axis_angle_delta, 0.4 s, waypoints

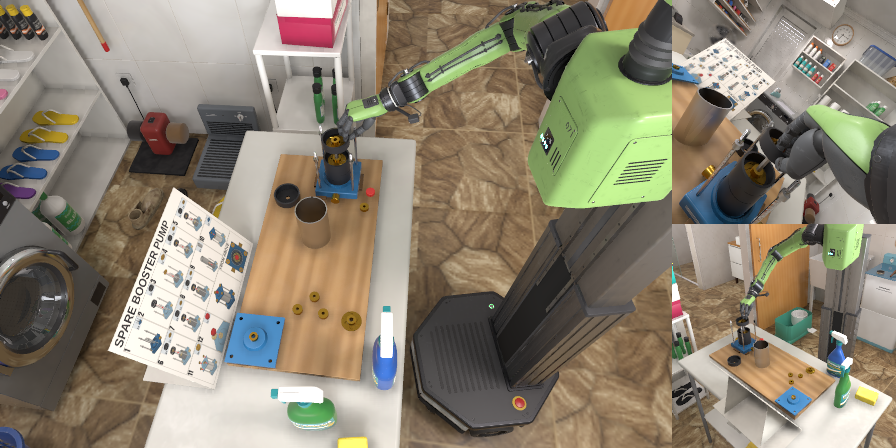R 435 -425 214, 44 -1 -90, 89 12 44, 2, tips 15 38 123, 24 55 125, 6 56 125, -11 43 56. Base. Camera 485 478 1169, 1 -54 -84, -99 9 -7

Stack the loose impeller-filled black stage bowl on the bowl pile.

position: 0.0 -0.1 -1.3; rotation: -0.18 -0.90 0.41 2.9; gripper: 0.0; thumb: 0.0 0.9 -0.3; index: -0.1 -0.4 -0.1; middle: 0.0 -0.5 -0.3; ring: 0.0 0.0 0.0
base: 0.0 0.0 0.0
